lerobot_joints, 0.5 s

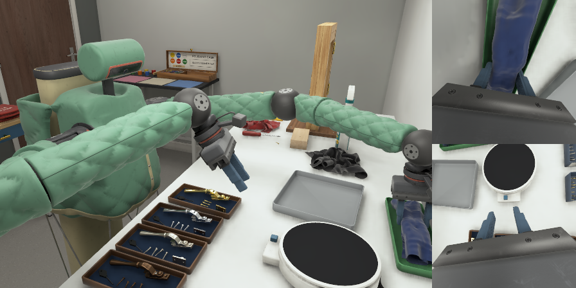R joints 113 59 -87 131 -96 80 -122, 650 -200 185, 55 15 -82, 27 -96 0, 40. L joints 101 13 -98 53 97 -87 -45, 1040 40 45, 10 1 -99, -99 -10 -10, 49. Torso joints 456. Base. Camera 894 -823 558, -41 82 -39, 89 45 0
{"right_j1.pos": 113.2, "right_j2.pos": 59.5, "right_j3.pos": -87.2, "right_j4.pos": 130.9, "right_j5.pos": -96.3, "right_j6.pos": 80.2, "right_j7.pos": -121.7, "right_grip.pos": 36, "left_j1.pos": 100.6, "left_j2.pos": 12.9, "left_j3.pos": -98.0, "left_j4.pos": 52.7, "left_j5.pos": 97.1, "left_j6.pos": -87.1, "left_j7.pos": -45.2, "left_grip.pos": 45, "t1.pos": 456.4, "forward.pos": 0.0, "left.pos": 0.0, "turn_left.pos": 0.0}

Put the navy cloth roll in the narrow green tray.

{"right_j1.pos": 113.2, "right_j2.pos": 59.5, "right_j3.pos": -87.3, "right_j4.pos": 130.9, "right_j5.pos": -96.4, "right_j6.pos": 80.2, "right_j7.pos": -121.6, "right_grip.pos": 36, "left_j1.pos": 100.1, "left_j2.pos": 12.8, "left_j3.pos": -98.0, "left_j4.pos": 52.4, "left_j5.pos": 96.7, "left_j6.pos": -86.8, "left_j7.pos": -45.3, "left_grip.pos": 37, "t1.pos": 456.6, "forward.pos": 0.2, "left.pos": 0.0, "turn_left.pos": 0.0}
